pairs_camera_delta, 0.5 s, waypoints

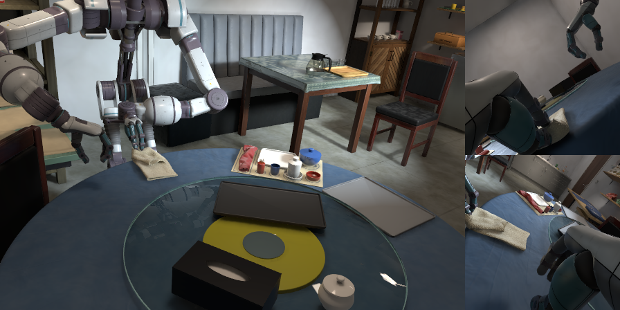R -482 6 1403, 4 88 48, 95 -18 25, 36, tips 21 30 153, 30 86 154, 6 86 154. L -410 -35 1731, 28 93 -26, -40 36 84, 0, tips 22 -46 154, 31 -65 156, 6 -62 154. Base. Camera 794, 9 -90 -43

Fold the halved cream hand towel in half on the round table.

R: position x=+0 y=-1 z=+0 grip=+1 thumb thumb_x=+0 thumb_y=+0 thumb_z=+0 index index_x=+0 index_y=+0 index_z=+0 middle middle_x=+0 middle_y=+0 middle_z=+0 | L: position x=-4 y=+9 z=+5 thumb thumb_x=+1 thumb_y=-18 thumb_z=-6 index index_x=-2 index_y=+15 index_z=-5 middle middle_x=+0 middle_y=+4 middle_z=-2 | base forward=+0 left=+0 turn_left=+0.0
